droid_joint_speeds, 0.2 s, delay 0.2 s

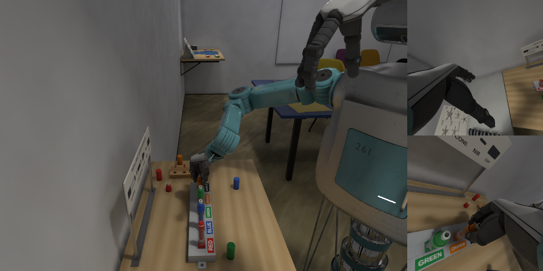R joints 59 62 -71 109 39 -104 124, 439 -413 919, 0 0 -100, 18 -98 0, 17, tips 16 30 125, 24 61 126, 7 62 126. L joints 123 7 -60 75 72 -115 61, 472 27 1383, 0 0 -100, -100 0 0, 96, tips 15 12 123, 21 -106 124, 4 -106 125. Torso joints 350. Base. Camera 834 252 1465, -48 -77 -43, -85 53 -1

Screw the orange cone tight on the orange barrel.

[-0.03, 0.17, -0.04, 0.15, -0.11, 0.28, -0.32, 0.80, 0.001, -0.027, 0.005, 0.003, 0.012, 0.002, -0.003, 0.018, 0.005, 0.00, 0.00, 0.00, -0.01, 0.00, 0.00, 0.00, 0.00, 0.000, 0.000, 0.000, 0.000, 0.000, 0.000, 0.000, 0.000, 0.000, 0.000, 0.000, 0.000, 0.00]
